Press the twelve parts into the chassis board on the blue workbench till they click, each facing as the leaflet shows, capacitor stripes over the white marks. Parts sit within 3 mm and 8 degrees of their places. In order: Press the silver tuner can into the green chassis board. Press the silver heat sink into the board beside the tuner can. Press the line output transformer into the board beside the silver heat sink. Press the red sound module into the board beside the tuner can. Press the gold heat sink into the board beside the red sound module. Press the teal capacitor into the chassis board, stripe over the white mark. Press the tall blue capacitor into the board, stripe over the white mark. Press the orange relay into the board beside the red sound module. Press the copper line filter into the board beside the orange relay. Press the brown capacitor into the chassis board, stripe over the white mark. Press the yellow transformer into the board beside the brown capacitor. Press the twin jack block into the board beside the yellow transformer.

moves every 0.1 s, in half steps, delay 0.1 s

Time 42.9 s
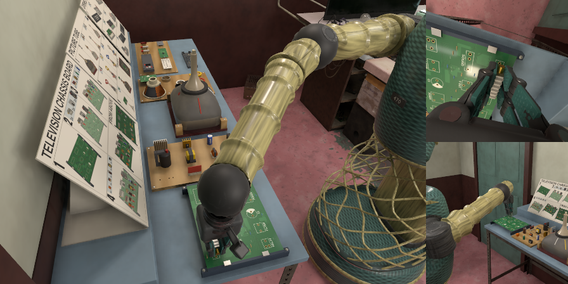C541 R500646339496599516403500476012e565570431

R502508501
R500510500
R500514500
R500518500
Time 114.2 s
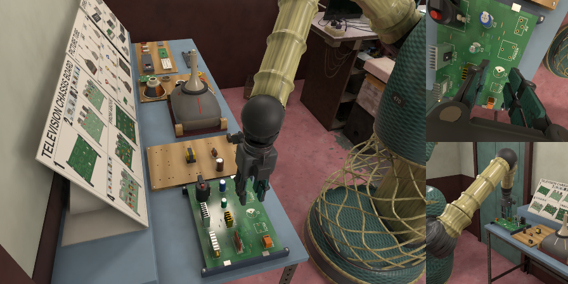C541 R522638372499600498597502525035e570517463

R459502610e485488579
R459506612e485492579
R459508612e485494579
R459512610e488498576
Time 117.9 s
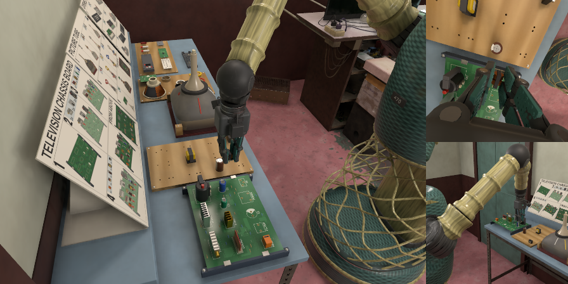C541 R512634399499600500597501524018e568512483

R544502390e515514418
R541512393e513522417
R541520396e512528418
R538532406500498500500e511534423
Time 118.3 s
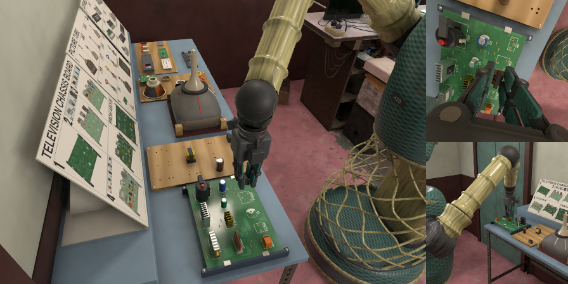C541 R522634375499600500597501524018e571515465

R533540421e507536430
R524544441e503534447
R514544465e499530465
R507534485e496522483
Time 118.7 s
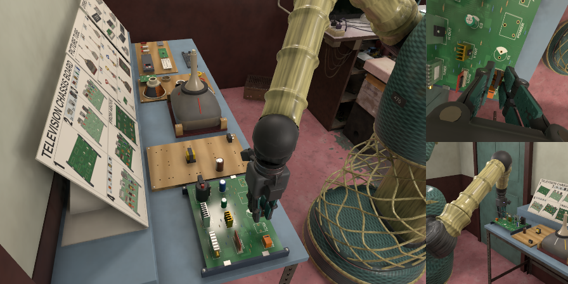C541 R529642357499600501597501525018e573522450

R501522496
R500510500
hold
hold
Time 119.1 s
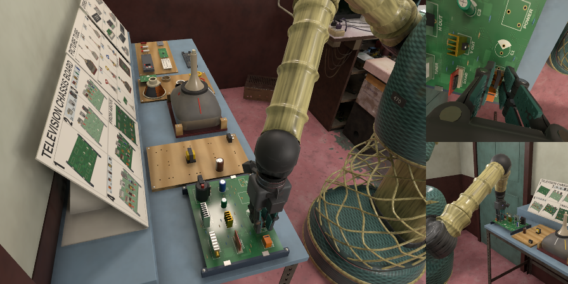C541 R529648355499600500597501525018e572526447

hold
R499502502
R500504500497502500500
R500508500
R500508500500500500500
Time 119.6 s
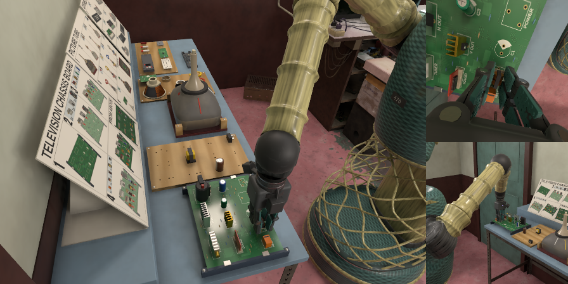C541 R529649355499600499597501524018e572526447

R500512500
R500514500
R500516500
R500518500
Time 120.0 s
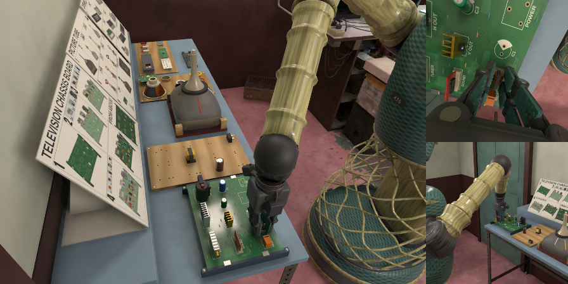C541 R529651355499600499597501524018e572527447

R500522500
R500524500
hold
hold
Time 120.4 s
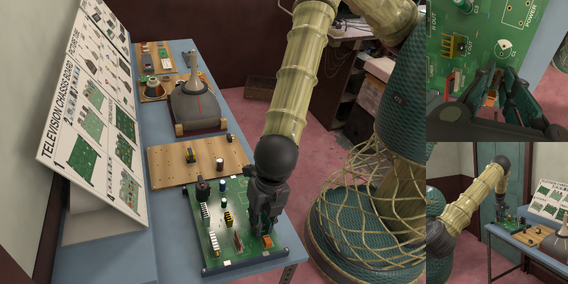C541 R529651355499600499597501524018e572528446

R500514500
R500506500
R499500502
R499496502
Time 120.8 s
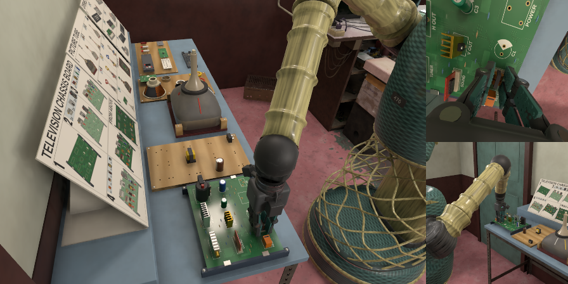C541 R529651355499600499597501524018e572527446

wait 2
R500500500e495504503
R500504500500500500512
R499506502
hold
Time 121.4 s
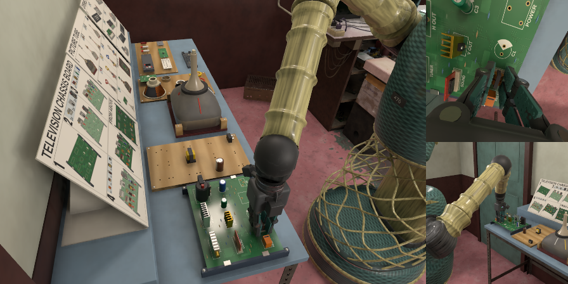C541 R529651355499600499597501524020e571528447

hold
R501496498
R501488498
R500476500
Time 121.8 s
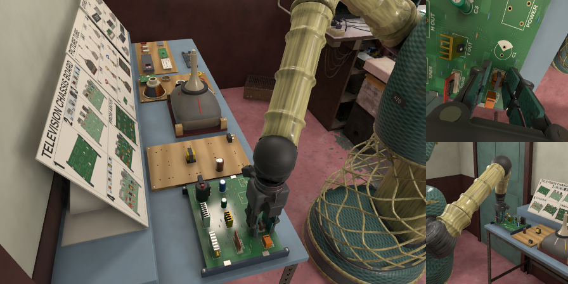C541 R529652355499600499597501524030e571528447

R500460500
R499452504500496500508
R492454519502484501500
R483464538500470500500e483486551
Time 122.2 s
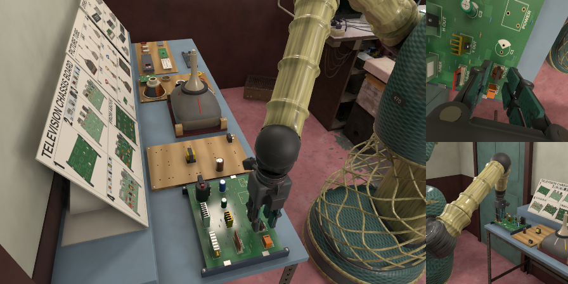C541 R529644355499600499597501525030e573523448

R475474560500452500500e468494575
R466482576500440500500e462498588
R465488584501432498500e460504592
R463492587501428498500e461512595
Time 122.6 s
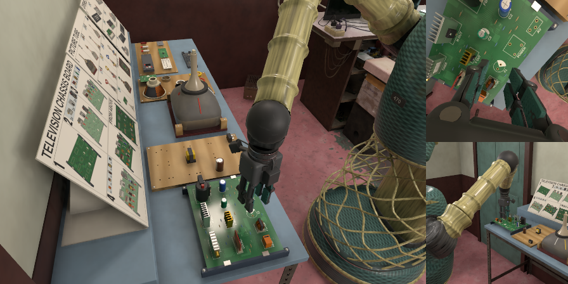C541 R524638367499600499583502556038e568521463

R462496588500428500500e464516598
R462498588500428500500e468520596
R463504587502428501500e470524593
R463508587503430500500e473528590
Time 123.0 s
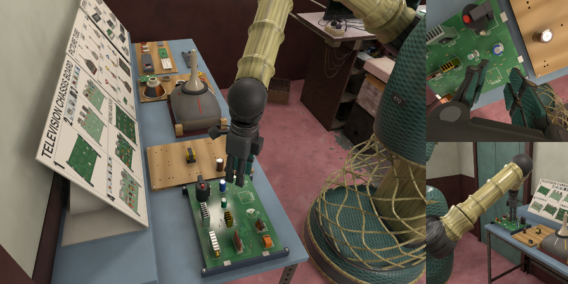C541 R516637387499600498542502591038e560524484

R464510582501436498500e478528581
R469516573500440500500e481530571
R475520557500450500500e486528556
R482522543500464500500e487526539
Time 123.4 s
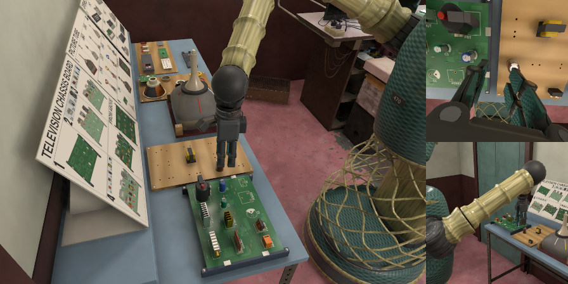C541 R508639405500600499494501600038e555530503

R489522525502480501500e490520521
R497516510502492501500e495510503
R502510501
R501506498
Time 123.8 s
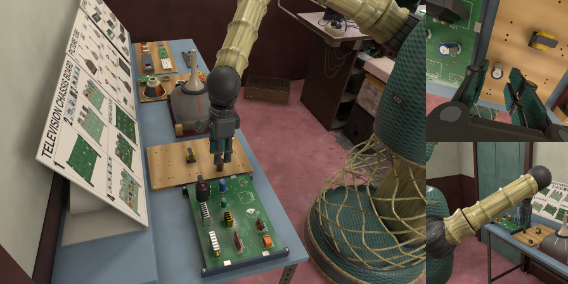C541 R505644411500600499476501597038e553534509

R500502500
hold
hold
hold
R500506500
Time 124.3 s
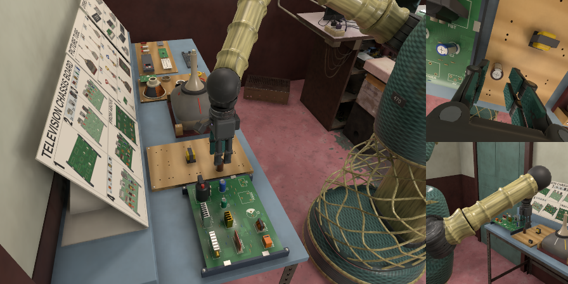C541 R506645411500600499476501597038e553534508

R501514498501500498500
R501528498
R501538498
R500534500
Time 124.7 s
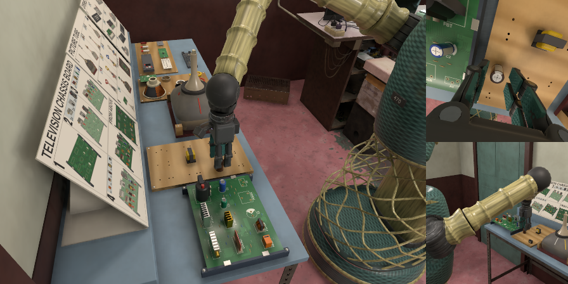C541 R506649411500600500476500597038e552536507

R500524500e494514500
R500512500
R500506500500500500462
R500500500
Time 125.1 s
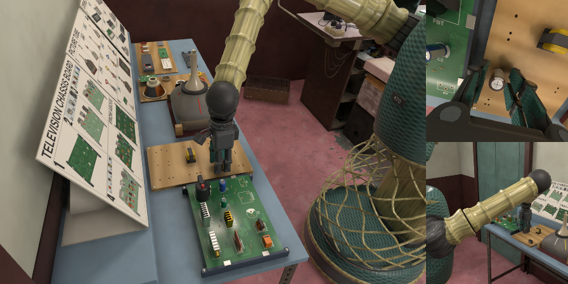C541 R506654411500600500476500597038e551539506

hold
hold
R500498500
R500486500
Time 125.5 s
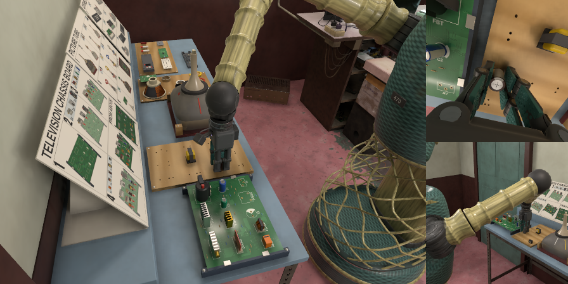C541 R506654411500600500476500597022e551539506

R501472498
R504456495500504500500
R506446487500512500500e514470499
R516444466500534500500e517464477
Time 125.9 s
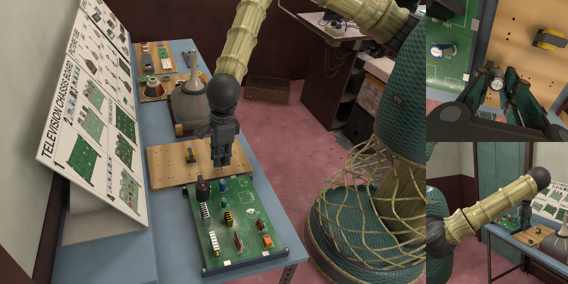C541 R506647410500600500478500598022e552536507

R525452445500554500500e520460452
R531462429502568501500e524458431
R534474424500574500500e525462421
R534486424500576500500e526466417
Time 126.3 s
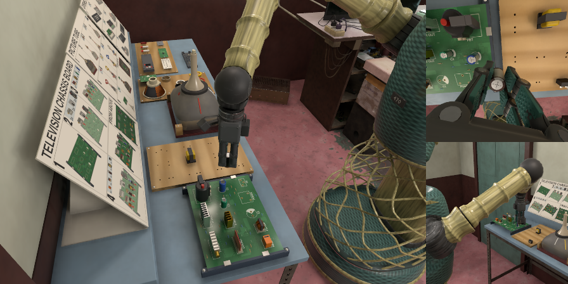C541 R512637398500600500520500598022e557527497

R535494425500576500500e529472414
R535500422500578500500e533476412
R534506424499576502500e533482412
R533516428499572502500e533488415
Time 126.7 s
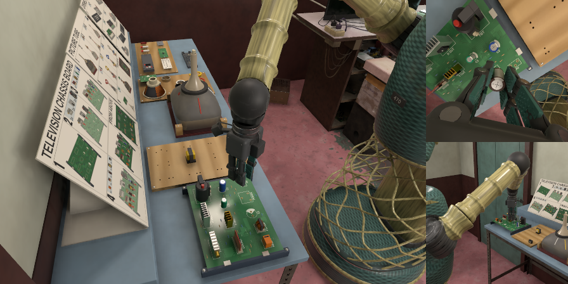C541 R519636381500600500571500570022e563521478

R530524434499568502500e530496418
R524532447500556500500
R518536460498542499500
R511532478497522500500
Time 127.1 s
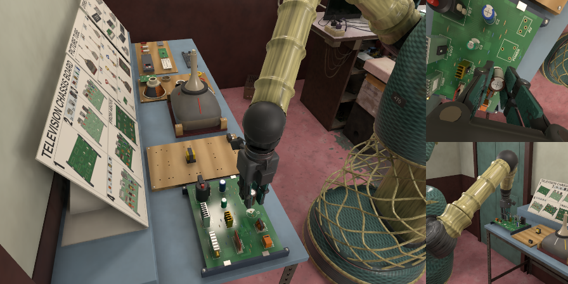C541 R525642368499600500595500531022e569520460

R504522493499508502500
R500510500
R500504500
hold
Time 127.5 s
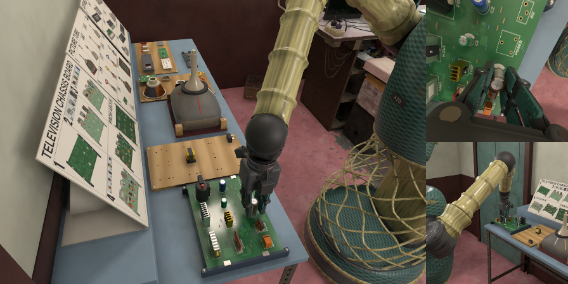C541 R525646366499600499597501525022e570522456

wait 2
R502502501
R503506500
R501508498
R500508500
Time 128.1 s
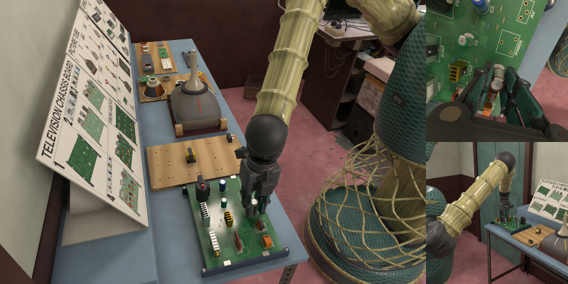C541 R526647366499600499597501525022e570522455

R500510500
R500514500
R500518500
R500522500
